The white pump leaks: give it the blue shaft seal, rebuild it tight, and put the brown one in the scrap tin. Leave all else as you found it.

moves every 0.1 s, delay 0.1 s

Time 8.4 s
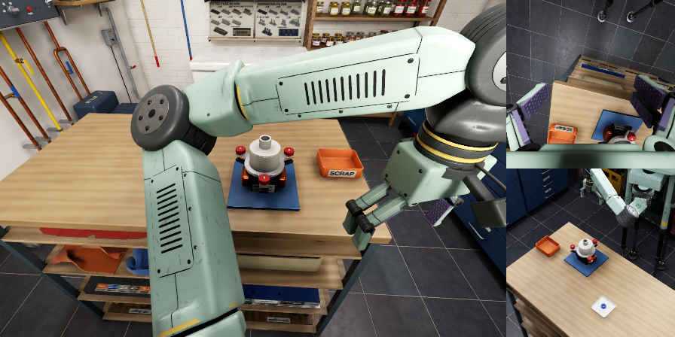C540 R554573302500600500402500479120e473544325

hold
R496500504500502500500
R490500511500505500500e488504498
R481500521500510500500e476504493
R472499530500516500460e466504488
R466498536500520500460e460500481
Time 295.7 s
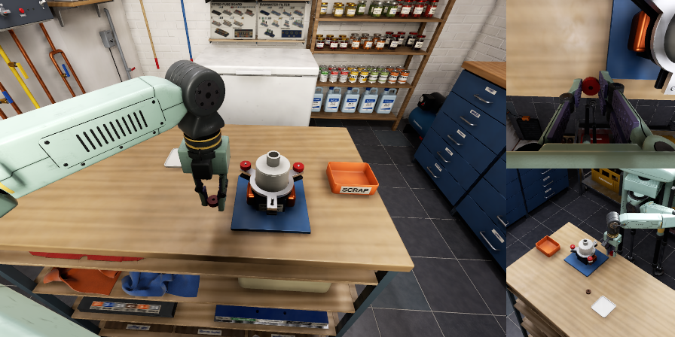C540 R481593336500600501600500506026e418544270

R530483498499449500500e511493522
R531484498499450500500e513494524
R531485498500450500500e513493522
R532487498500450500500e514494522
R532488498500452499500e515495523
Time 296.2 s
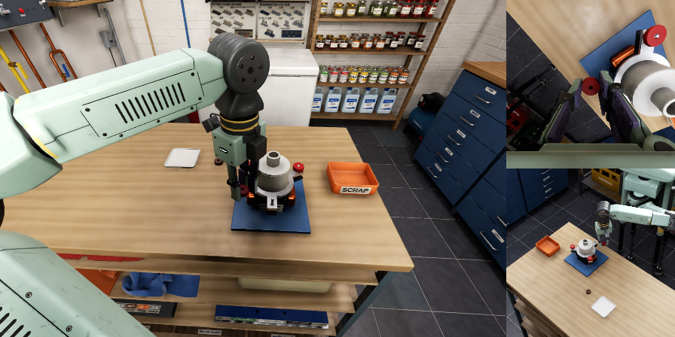C540 R497584335499600500554500584026e424540282

R532492498500457499500e517490518
R528501498500469500500e516487512
R522508498500481500500e511496513
R512509499500491499500e503508512
R504508500e498512509
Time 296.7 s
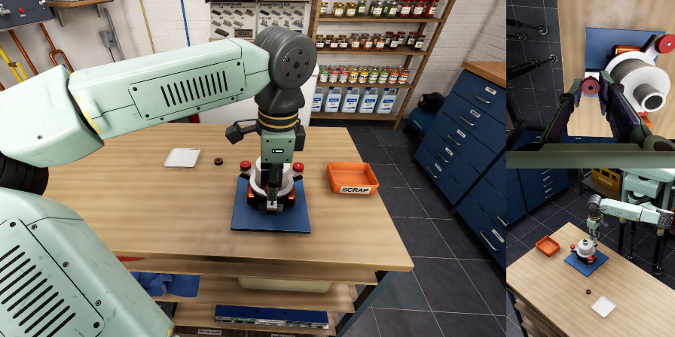C540 R511583334499600500499500600026e433536291

R500505500e498509505
hold
R500500500
hold
R500500500500499500500
R500501500500494500500
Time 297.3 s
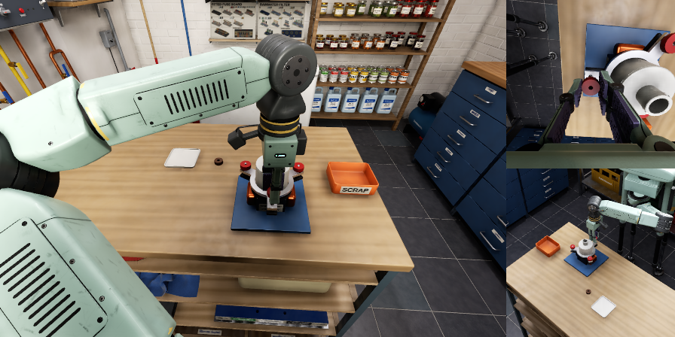C540 R512585334500600500497500600026e432539294

R499503501500489500500
R499504501500491500500
R500505500
R500505500
R500506500
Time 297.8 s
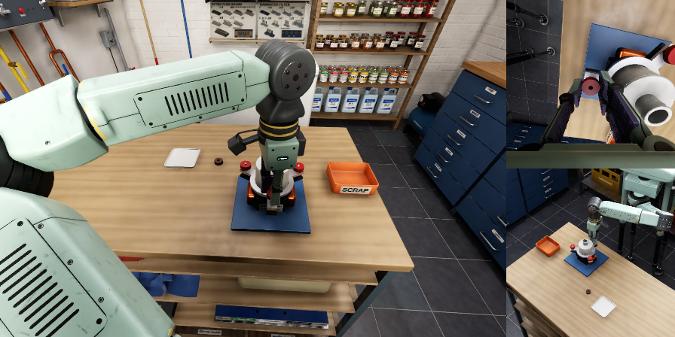C540 R512587334500600500486500599026e432538292

R500506500
R500506500
R500505500
R500505500
R500503500
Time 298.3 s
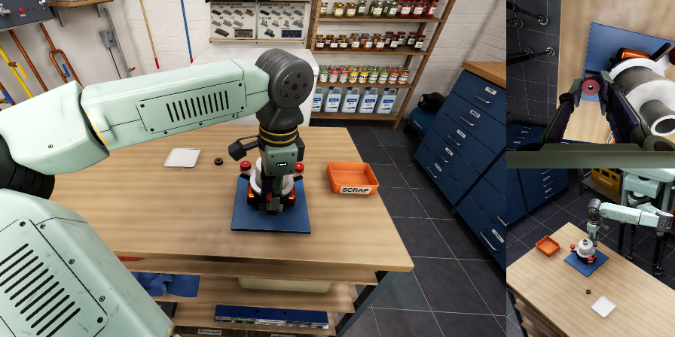C540 R512590334500600500486500599026e432539293

hold
hold
R500500501501525500500
R500500501501549500500e497528517
R500500501501558500500
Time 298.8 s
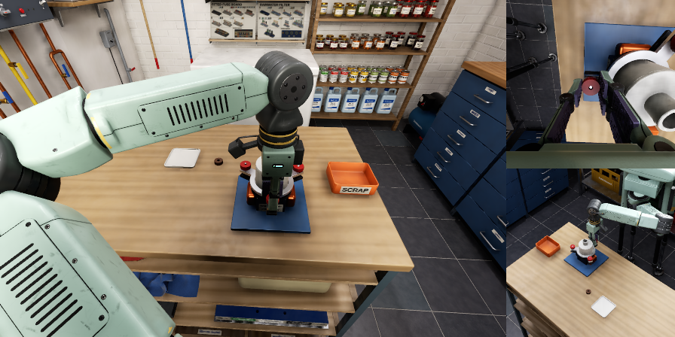C540 R511591334500600500511500599026e431541294

R500500501501560500500
R500500501501560500500e501515509
R501500502500561500500e500500501
R501500502501561500500e500496498
R501500502501560500500e500500500
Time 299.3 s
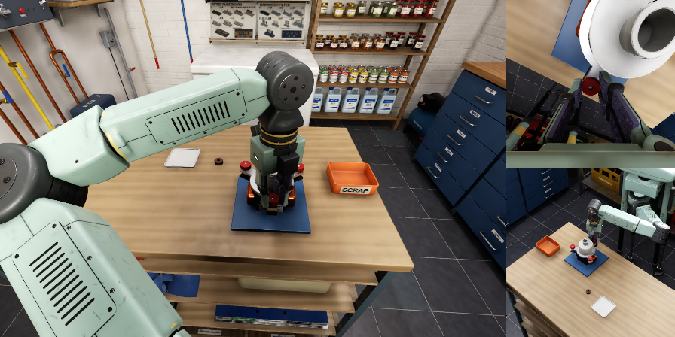C540 R512591334500600500594500535026e431551300

R501500502500560500500e500499500
R501500501500560499500e500502501
R501500501500561500500e500503502
R501500501500560500500e501499500
R502500501500561499500e500498499
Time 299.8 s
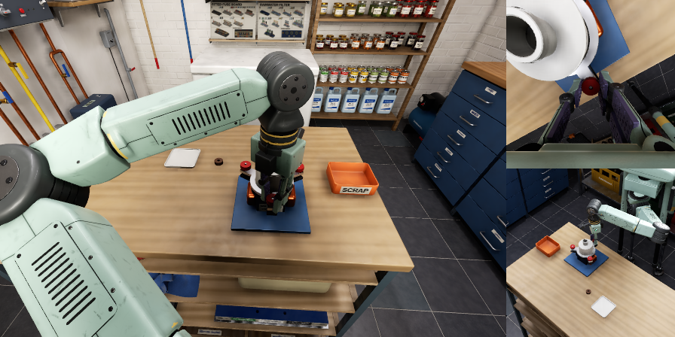C540 R512591334499600500573500431026e431552301

R502500501500561500500e500501501
R502500501500560500500e500499500
R502500501500560500500e500496498
R501500500500560500500e500500500
R501500500500560500500e500500500
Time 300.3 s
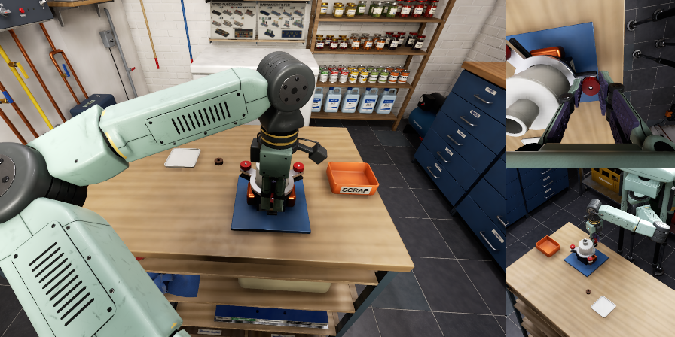C540 R512591334500600501470500405026e431551300

R501500500499560500500e500501501
R501500500499561500500e500503502
R501500500500560500500e501500501
R501500500500560500500e501496499
R501500500500559501500e500499500
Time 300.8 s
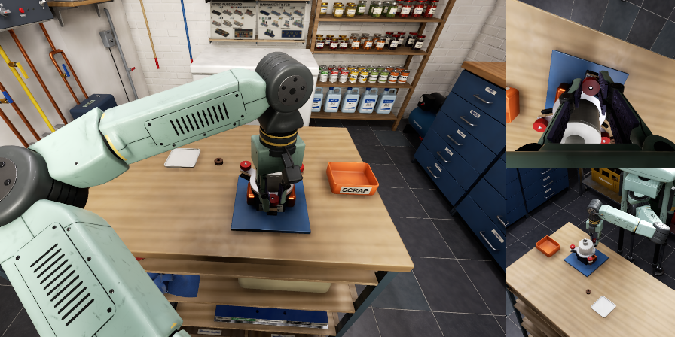C540 R512591334500600500401500484026e431552300

R500500500500561501500e501499500
R500500500500560501500e502508506
R500500500500557501500
R500500500500535501500
hold
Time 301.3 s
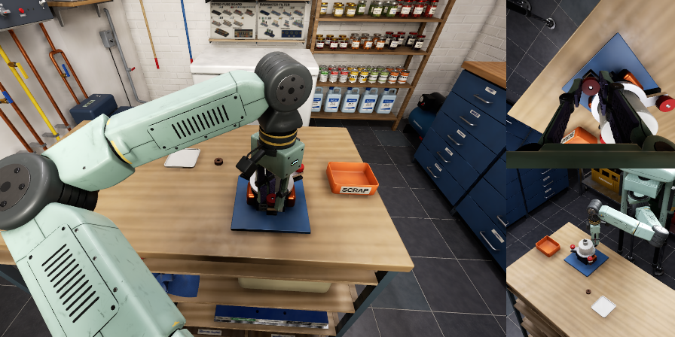C540 R512591334500600500438500578026e431556303

hold
R500500500500500500500
hold
R501500500500499501510
R501500501500494500506
R502500501500486500500
R501500501500468500500e500481491
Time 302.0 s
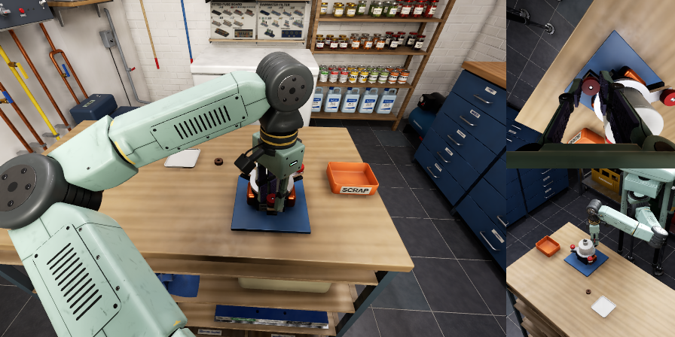C540 R512591334500600500438500579029e431558304

R501500500500450500500
R499499500501442500500
R500500500501439500500
R500500500500439500500e501480488
R500500500500440499500e500495496
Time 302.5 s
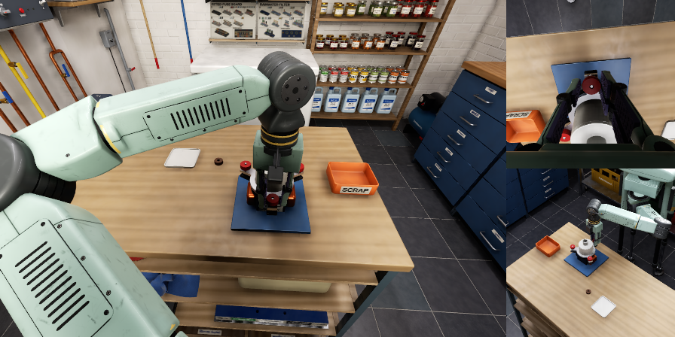C540 R512591334499600501400499503032e431544297

R500500501500439499500e499499498
R500500501500440500500e499499499
R500500500500439500500e500501501
R500500500500439500500e499500499
R499500500500439500500e500497498
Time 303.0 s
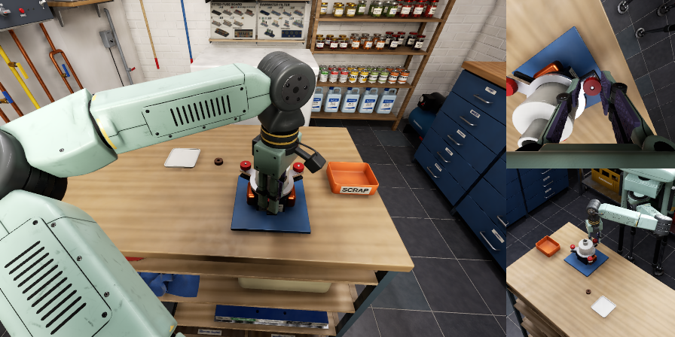C540 R512591334500600500453500412032e432543296

R499499500500440500500e499500499
R500500500500439500500e499504502
R500500500500440500500e500502501
R500500500501439500500e500499499
R500500500501440500500e500500500
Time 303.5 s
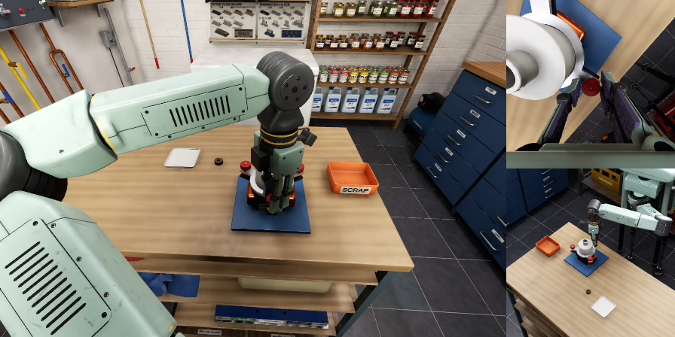C540 R512591334500600500560500420032e432543295

R500500500500439500500e500500500
R500500500500439500500e500497498
R500500499500440500500e500499499
R500500499500440500500e499504502
R500500500500440500500e499503502
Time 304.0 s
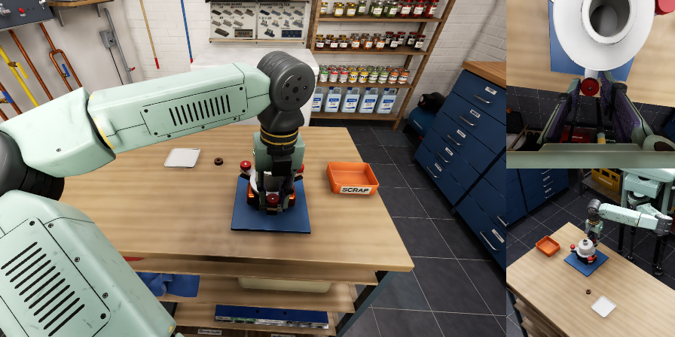C540 R512591334500600500598500521032e431542295

R500500500500444500485e499499499
R500500500500461500500e500499500
R500500500500485500500e499505503
R502500501500519499500
R502500501500546500500
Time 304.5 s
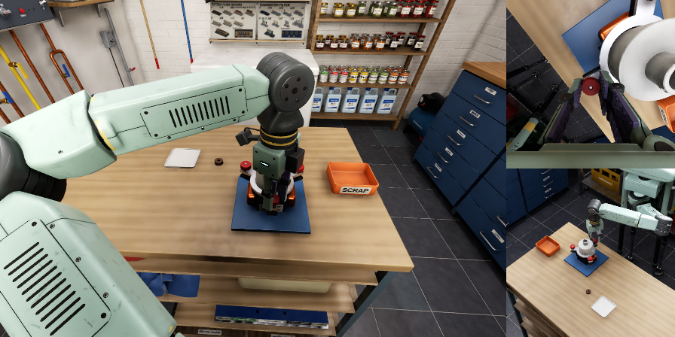C540 R512591334499600500555500583026e431543296

R501500501500560500500
R501500501500562499500e500515508
R501500501500561499500e500505502
R502500501500561500500e501500501
R502500501500562500500e501498500
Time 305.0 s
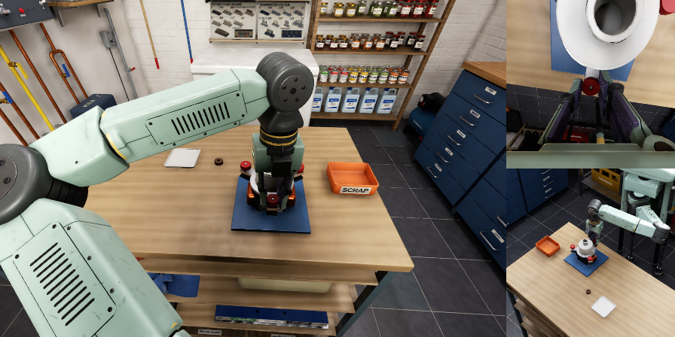C540 R512591334500600500600500500026e431552301

R501500501500562499500e500501500
R501500501500562500500e500502501
R501500501500562500500e501498500
R501500501500562500500e500497499
R501500501500563500500e501502502
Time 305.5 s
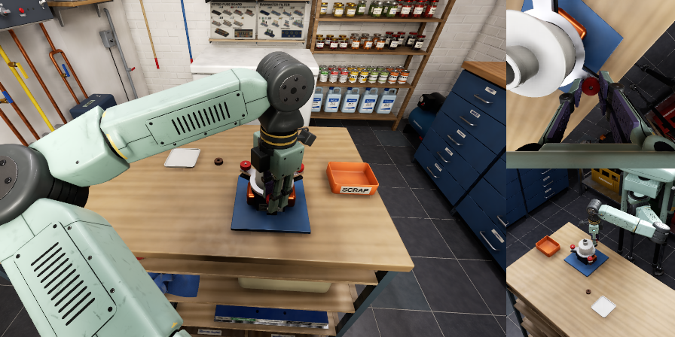C540 R512591334500600500544500410026e431552300

R501500501500562500500e501502502
R501500501500563500500e501502502
R501500501500562500500e502501502
R501500501500561500500e501497499
R501500501500561500500e502497500
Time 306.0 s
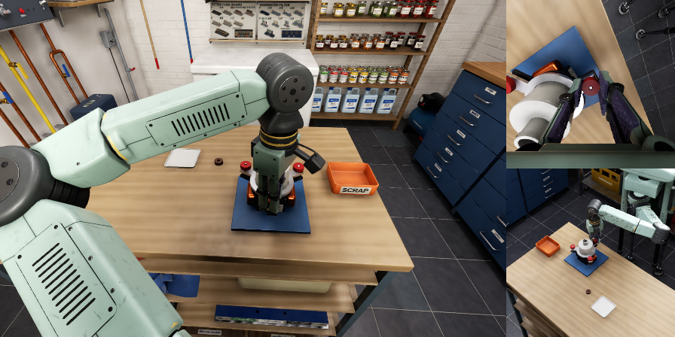C540 R512591334500600500437500422026e431553301

R501500501500563500500e501500501
R501500501500563500500e501500501
R501500501500561500500e502497500
R501500502500563500500e502502503
R501500502500559500500
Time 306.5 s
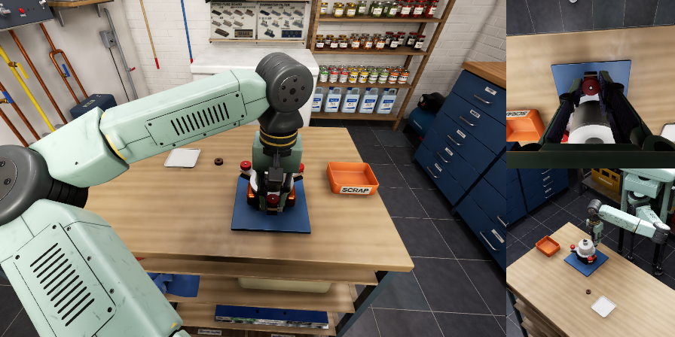C540 R512591334500600500403500522026e431552300

R502500502501536500500
R502500502501514500500
hold
hold
R500500500500500500500
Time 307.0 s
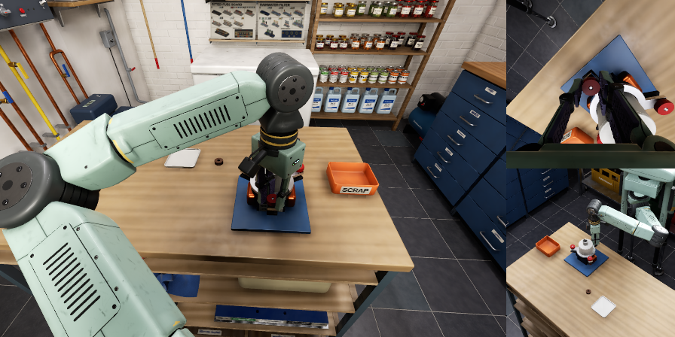C540 R512591334500600500429500570026e431556303

hold
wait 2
R501500501501495500510e500490495
R502500502501486500506
R502500501500468500500e500478489
R501500500500450500500
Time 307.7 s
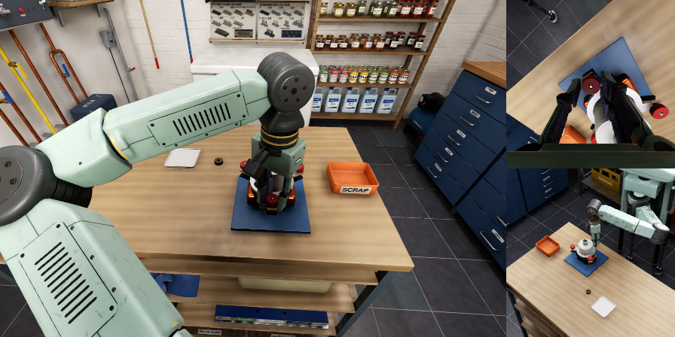C540 R512591334500600500419500558032e431553301

R500499500500441500500
R499499500500439499500e500483488
R499500500501440499500e499494494
R500500501501440500500e499501500
R500500501500439500500e500501501
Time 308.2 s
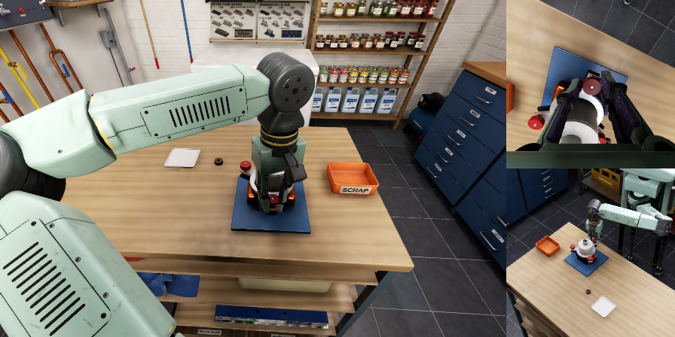C540 R512591334500600500411500455032e431542295

R500500500500440500500e500502501
R500500500500438500500e500501501
R500500500500439500500e499502501
R500500500500439499500e499501500
R500500500500439500500e500498498
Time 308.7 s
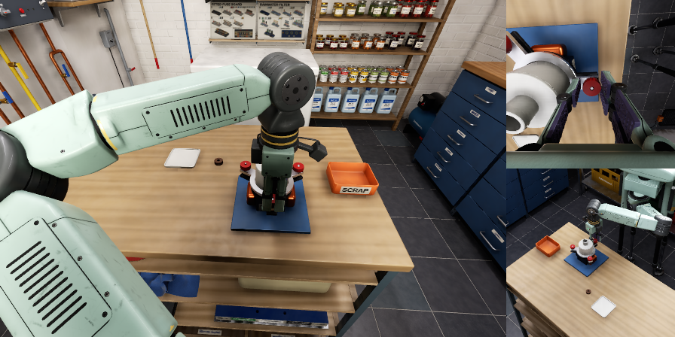C540 R512591334500600500501500400032e432543296

R500500500500439500500e500499499
R500500500500440500500e499501500
R500500500500438500500e500497498
R500500500500440500500e500498499
R500500500500440500500e499504502
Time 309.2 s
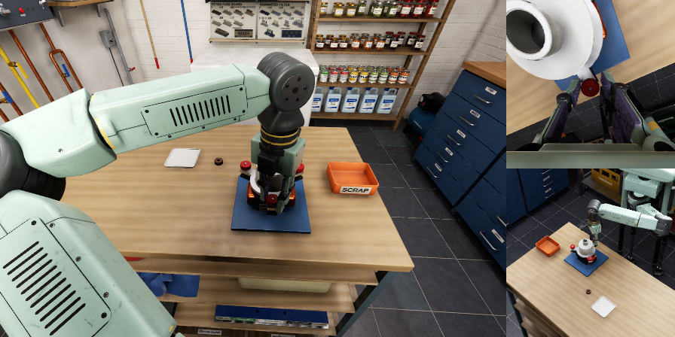C540 R512591334500600500591500458032e432542295

R500500500500439500500e499504502
R500500499500439500500e500498498
R500500499500439500500e500497498
R500500500500439500500e500501501
R500500500500442500485e501497498
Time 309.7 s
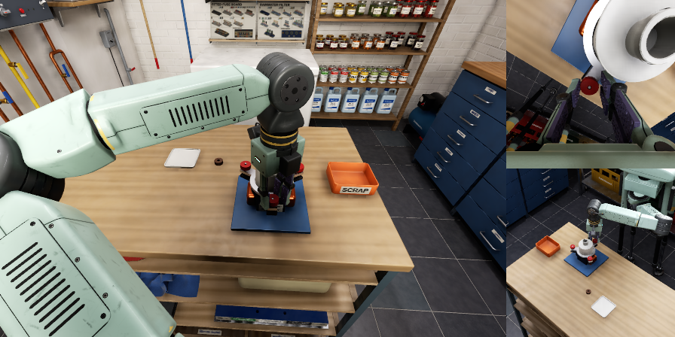C540 R512591334500600500577500563032e431542295

R500500500500460500500e501496498
R500500500500486500500e500503502
R501500501500519500500
R501500501500546500500e498527516
R501500501500560500500
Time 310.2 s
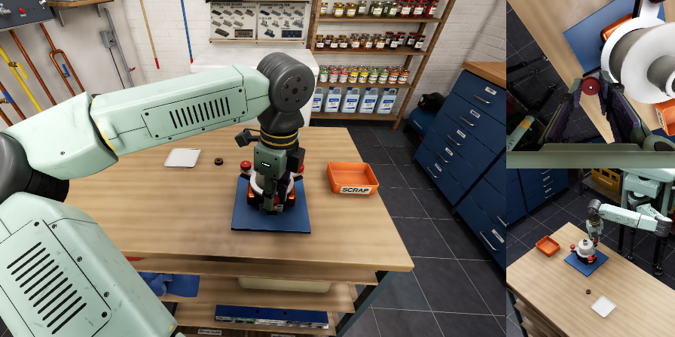C540 R512591334499600500559501581026e431544296

R501500502500561500500e500518511
R501500502500562499500e500506503
R501500502500561499500e500498499
R502500502500561500500e500498500
R502500502500563500500e501502502
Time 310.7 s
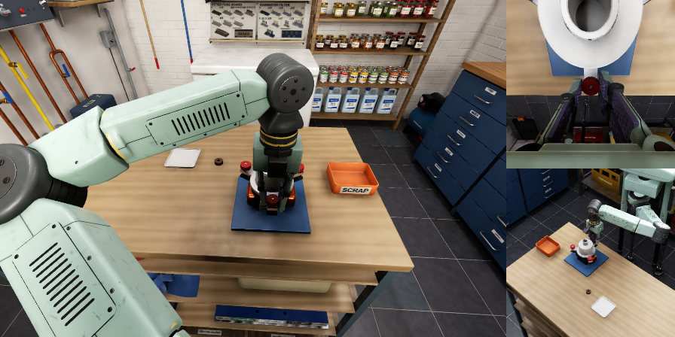C540 R512592334499600500598501482026e431552300

R502500502500562500500e500500500
R502500502500562499500e500502501
R502500502500561499500e500505503
R502500502500562500500e501500501
R502500501500563500500e501498500
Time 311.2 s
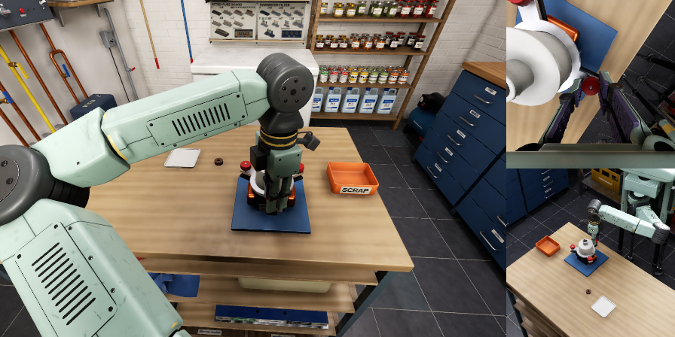C540 R512591334499600500527500404026e431552301

R502500501500563499500e501501501
R502500501500563499500e500500500
R502500501499563500500e501497500
R502500501499562500500e501499501
R502500501500562500500e501500501
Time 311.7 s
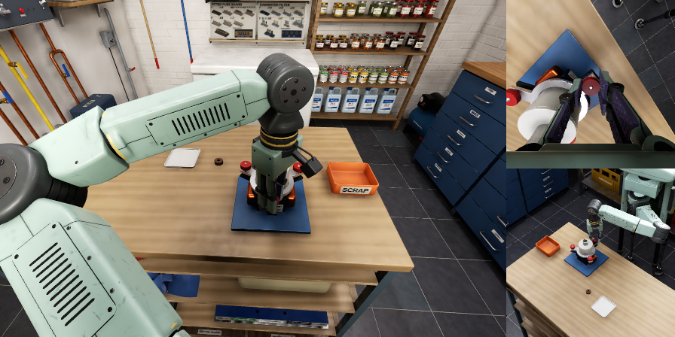C540 R512591334499600500424500435026e431551300

R502500501500561500500e501502502
R502500501500561500500e501504503
R502500501500563500500e502500502
R502500501500558500500e501505504
R501500501500538500500
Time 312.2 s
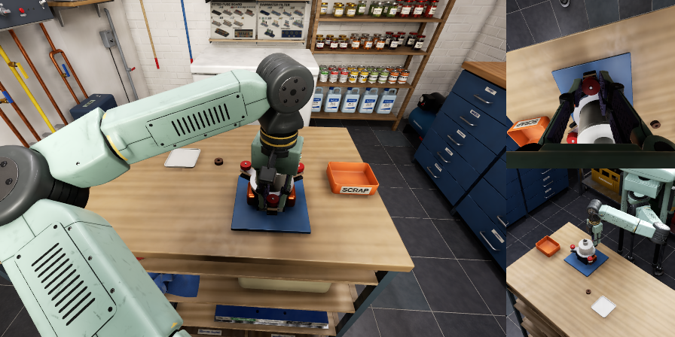C540 R512592334500600500408500539026e431552301

hold
R502500501500503500500
hold
R500500500500500500500
hold
hold
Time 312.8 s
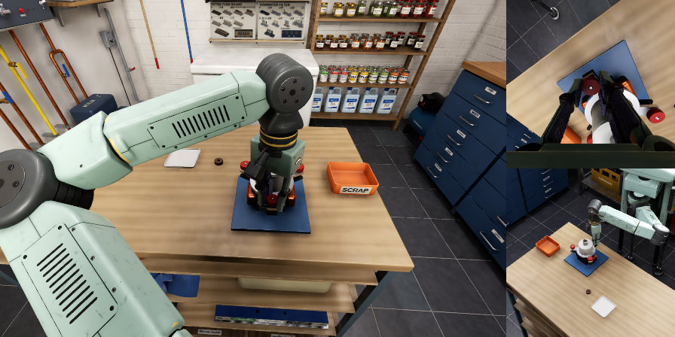C540 R512591334500600500418500558026e431554302

hold
R501500501500496500510
R501500502500487500506
R501499501500468500500
R500499500500450500500
R500500500500441500500e501469482
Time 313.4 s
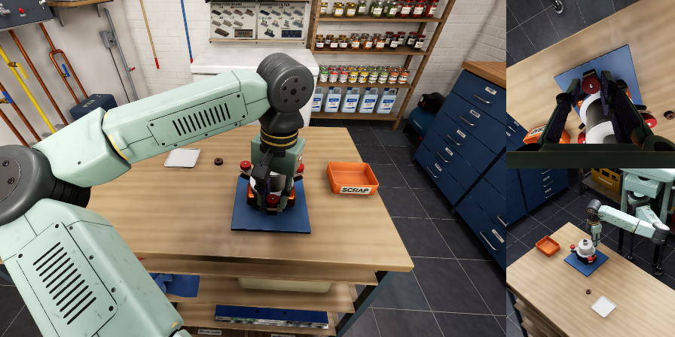C540 R512591334500600500407500537032e431551300

R500500500500440500500e501481489
R500500500500440500500e499495496
R500500501500439499500e499497497
R499500501500440499500e499499498
R500499500501439500500e499501500
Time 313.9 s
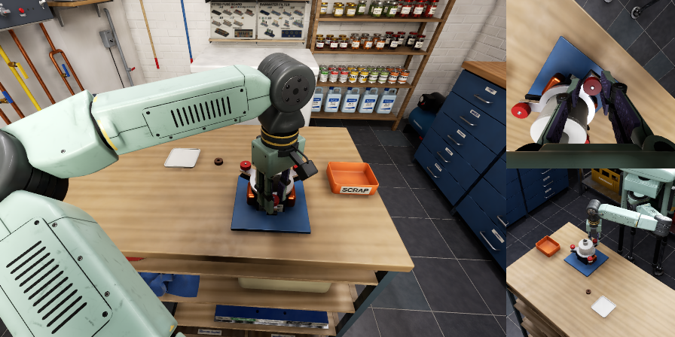C540 R512592334500600500425500434032e432542295

R500500500500439500500e500499499
R500500500500440500500e500499499
R500500500500439500500e499504502
R500500500500440500500e499505503
R500500500500439500500e500499499
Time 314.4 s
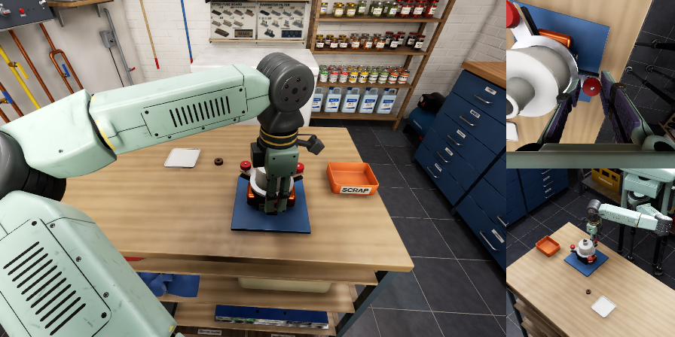C540 R512591335500600500528500404032e431543296

R500500500500439500500e500498498
R500500500500439500500e500501500
R500500500500440500500e500498499
R500500499500440500500e500496498
R500500499500439500500e500500500
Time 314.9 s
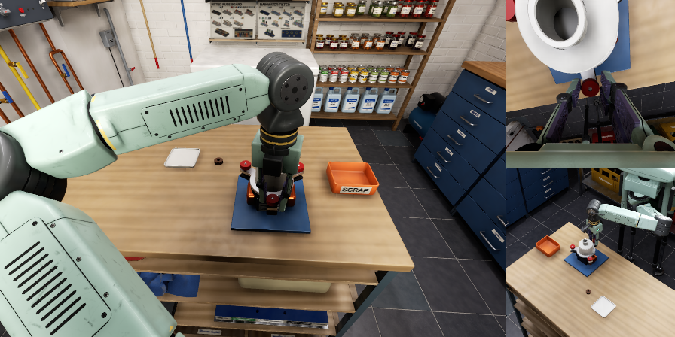C540 R512591335500600500599500484032e432542295

R500500500500440500500e499506503
R500500500500440500500e500502501
R500500500500439500500e500497498
R500500500500442500485e501494497
R500500500500462500500
